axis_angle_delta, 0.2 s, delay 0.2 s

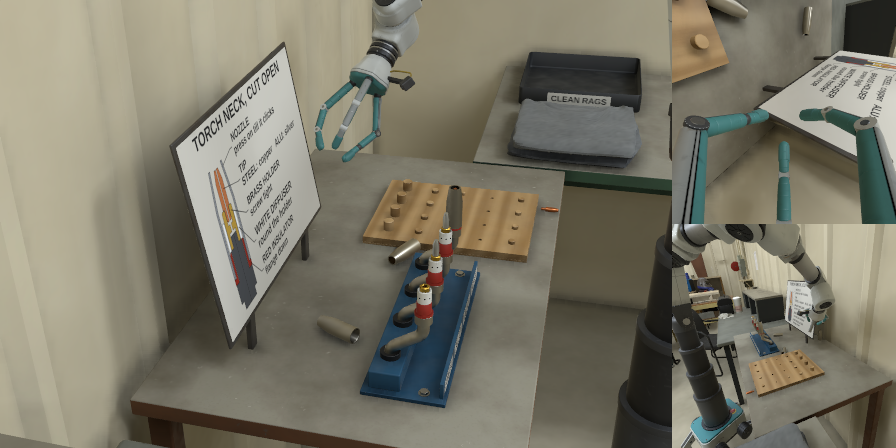R 478 -481 176, 58 51 -63, 73 1 68, 46, tips 0 -30 199, 26 15 199, -26 15 200. Base. Camera 831 1052 869, -20 -86 -48, -97 24 -2

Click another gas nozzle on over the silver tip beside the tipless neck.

position: 2.4 -3.3 -1.7; rotation: 0.77 -0.62 -0.18 4.3; gripper: 4.7; index: 0.0 0.0 0.0; middle: -0.1 0.0 0.0
base: 0.0 0.0 0.0
